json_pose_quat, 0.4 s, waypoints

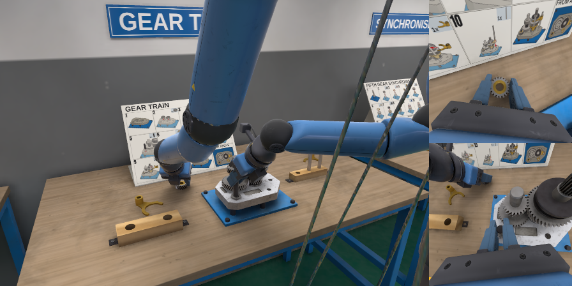R 402 84 116, 63 13 -76, 21 -98 1, 15. L 629 178 23, 56 -32 -76, -50 -86 -1, 38. Base. Camera -225 417 493, 86 -37 -35, -40 -92 -1
{"right": {"position": [0.402, 0.084, 0.116], "rotation": [0.033, -0.934, -0.100, -0.343], "gripper": 0.015}, "left": {"position": [0.629, 0.178, 0.023], "rotation": [0.086, 0.906, -0.245, 0.334], "gripper": 0.038}, "base": [0.000, 0.000, 0.000]}

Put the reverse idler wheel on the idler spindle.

{"right": {"position": [0.403, 0.083, 0.106], "gripper": 0.000}, "left": {"rotation": [0.087, 0.906, -0.245, 0.334], "gripper": 0.000}}
